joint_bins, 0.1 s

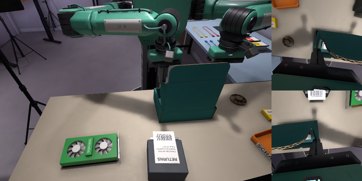R joints 100 27 -89 93 96 -94 62, 616 -87 197, 6 0 -100, 7 -100 0, 2. L joints 100 33 -90 95 -84 94 59, 616 135 193, 5 0 -100, -6 -100 -1, 2. Torso joints 599. Base. Camera 1067 -213 556, -74 4 -67, 7 100 -3

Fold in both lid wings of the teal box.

129 131 125 145 111 135 152 0 128 133 126 146 111 119 151 0 128 128 128 128
